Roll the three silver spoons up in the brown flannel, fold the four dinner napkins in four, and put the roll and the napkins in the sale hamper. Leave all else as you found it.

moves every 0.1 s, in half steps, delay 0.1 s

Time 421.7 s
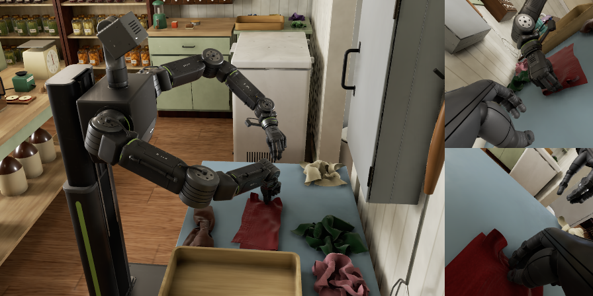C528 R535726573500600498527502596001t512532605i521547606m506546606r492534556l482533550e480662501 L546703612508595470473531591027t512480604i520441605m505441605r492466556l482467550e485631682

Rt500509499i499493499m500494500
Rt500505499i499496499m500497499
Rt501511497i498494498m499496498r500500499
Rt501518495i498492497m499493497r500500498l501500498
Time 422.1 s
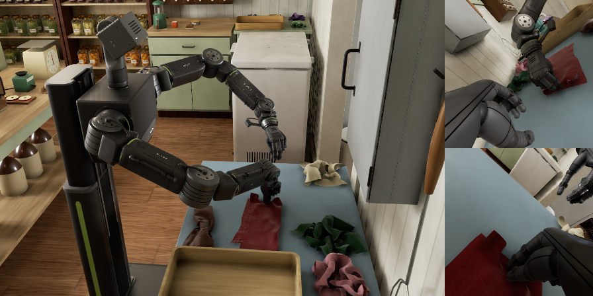C528 R535726573500600498526502596000t512532606i521544606m506543606r492534556l482533550e480662501 L546703612508595470473531591027t512480604i520441605m505441605r492466556l482467550e485631682

Rt502520494i497491497m499491497
Rr500500497
Rl501500498
Rt502520494i498493497m498492496r500500498
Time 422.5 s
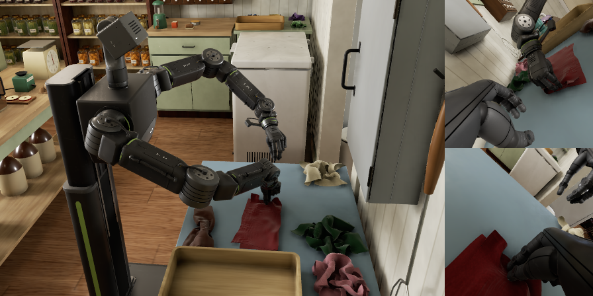C528 R535726573500600497526502596000t512532606i519541605m506542606r492534553l482533548e480662501 L546703612508595470473531591027t512480604i520441605m505441605r492466556l482467550e485631682

Rr500500498l500500498
Rr500500498l500500498
Rr500500498
Rr500500498l500500498
Rr500500498
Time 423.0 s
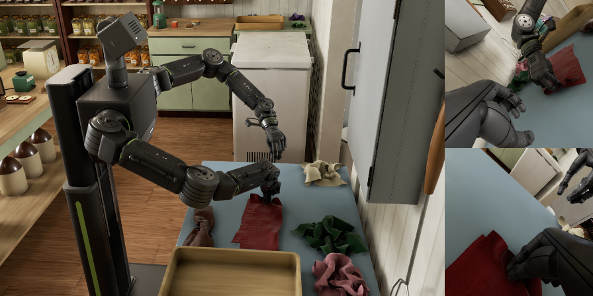C528 R535726573500600497526502596000t511534606i519538604m505542606r492534549l482533545e480662501 L546703612508595470473531591027t512480604i520441605m505441605r492466556l482467550e485631682

Rr500501498l500501499
Rt503520494i499495498m500491496l500501499
R497502496
R497498496r500501499l500501499
R496494497t502521493m497490496
R496490499
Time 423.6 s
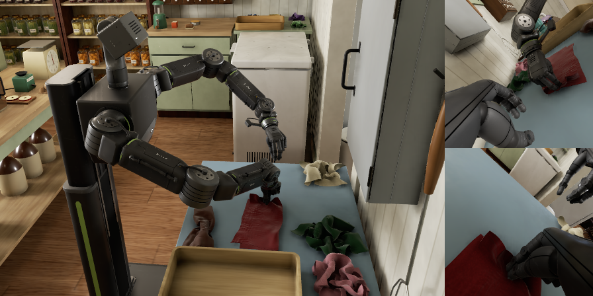C528 R535726573500600497527502596000t513534606i520538604m507543606r492535548l482534543e480662500 L546703612508595470473531591027t512480604i520441605m505441605r492466556l482467550e485631682

R496484497m497490495r499501499l500501500
R497476496
R497472492502500502500
R497468492
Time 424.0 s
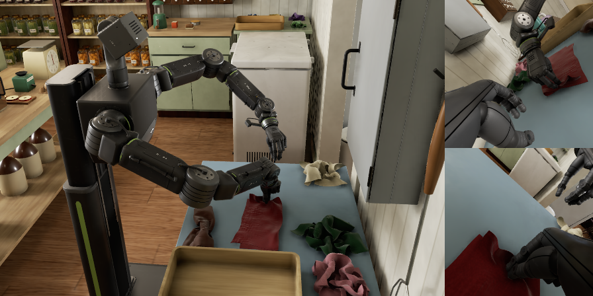C528 R535724572500600497526503596000t513535606i520539604m507543607r491536547l482535543e480661500 L546703612508595470473531591027t512480604i520441605m505441605r492466556l482467550e485631682

R495470491504500501500
R497474492
R497482494
R497490496
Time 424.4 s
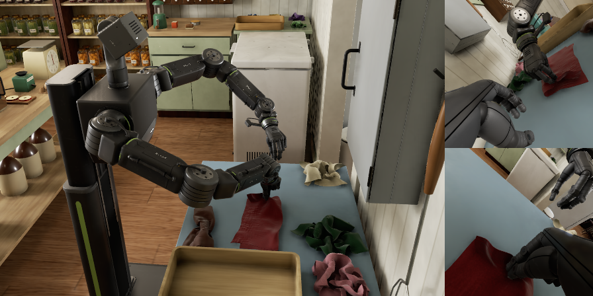C528 R535720571499600499527501596000t513535606i520539604m507543607r491536547l481535543e480659498 L546703612508595470473531591027t512480604i520441605m505441605r492466556l482467550e485631682

hold
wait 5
R497498496
hold
hold
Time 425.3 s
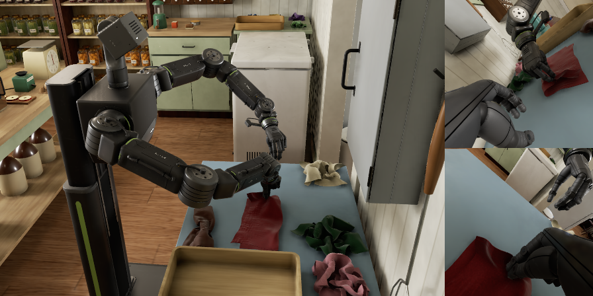C528 R535719571499600499527501596000t513535606i520539604m507543607r491536547l481535543e480659497 L546703612508595470473531591027t512480604i520441605m505441605r492466556l482467550e485631682

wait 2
R498506502
R497512504502500498500
R497520506
R497524508
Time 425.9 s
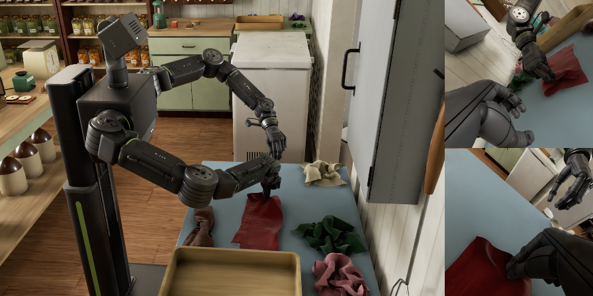C528 R535720571499600499527501596000t513535606i520539604m507543607r491536547l481535543e480659497 L546703612508595470473531591027t512480604i520441605m505441605r492466556l482467550e485631682

R497526508
R497526508
R499518506t501514495i498497499m498493496r500500501l500500501
R499512504t500509497i499499499m498495497r500498505l500499503
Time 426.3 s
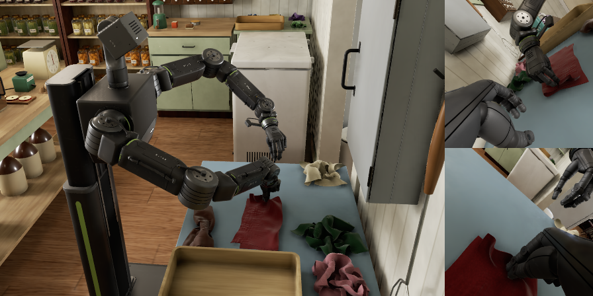C528 R534723572500600500526500596000t513535606i520539604m507543607r491536547l481535543e479662499 L546703612508595470473531591027t512480604i520441605m505441605r492466556l482467550e485631682

Rt499497499i500507501m499503498l501498504
Rt500494498i500511501m499507498r500499507l501498505
R498500500t500493498i500510501m499508498
Ri501510501l500499503
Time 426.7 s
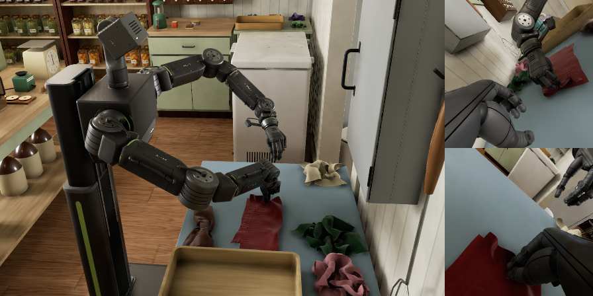C528 R535725573500600500526500596000t513533605i520543606m506546605r491534552l482533547e479663500 L546703612508595470473531591027t512480604i520441605m505441605r492466556l482467550e485631682

Rt500498500i500503500m499502500
Rt500497501i500504500m500502501
hold
Rt500497500i500503499m500502500
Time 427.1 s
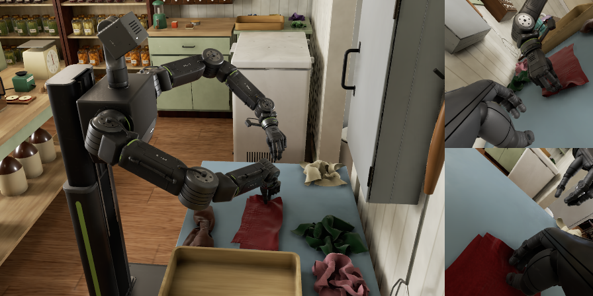C528 R535725573500600500526500596011t513527604i520550606m505551605r491534555l482532550e479663500 L546703612508595470473531591027t512480604i520441605m505441605r492466556l482467550e485631682

Rt500497500i500504500m500504500
Rt500497500i500503500
R498496500
Rt500498500i500502500m500502500
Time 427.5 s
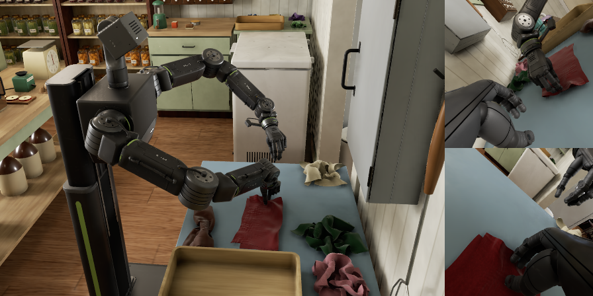C528 R535725573500600500526500596018t513524605i520555605m505555605r491534555l482532550e479663500 L546703612508595470473531591027t512480604i520441605m505441605r492466556l482467550e485631682

R498492500t500498500i500502500
R498488498t500498500
R498478498t500498500i500502500m500501500e503484496
R500468498t500498500m500502500
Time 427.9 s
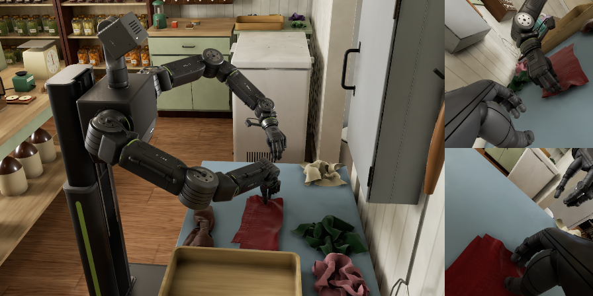C528 R535724573500600500526500596022t512522605i520557606m505557605r491534555l482532550e480662500 L546703612508595470473531591027t512480604i520441605m505441605r492466556l482467550e485631682

R500466498502502500500
R502468498i500501500
R504476497502506498500
R507482495502512498500t500499500
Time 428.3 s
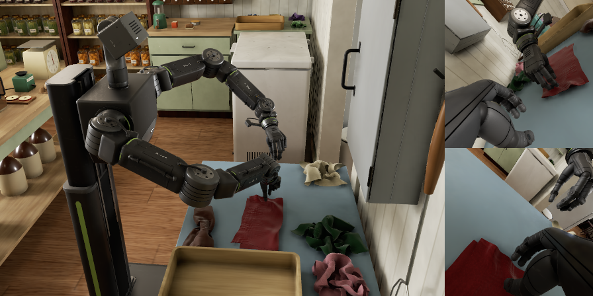C528 R535720573500600500527500596026t512520605i520558606m505559605r491534555l482532550e480659498 L546703612508595470473531591027t512480604i520441605m505441605r492466556l482467550e485631682

R511486494504520497500
R515488494506528497500i500501500m500501500
R519490493507536495500
R521492493507544495500
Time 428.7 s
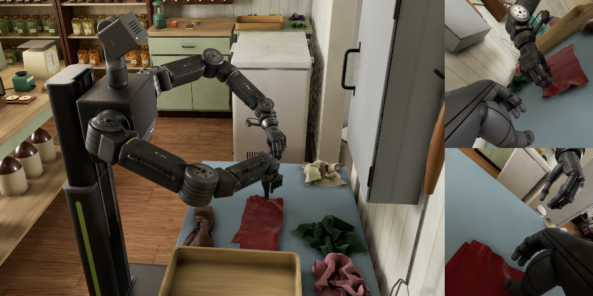C528 R537718573501600502535498594027t512520605i520559606m505559605r491534555l482532550e480658497 L546703612508595470473531591027t512480604i520441605m505441605r492466556l482467550e485631682

R523492493507548493500
R523492493507550493500t500499500e499490492
R524492495509550493500
R524494495509550493500m500501500
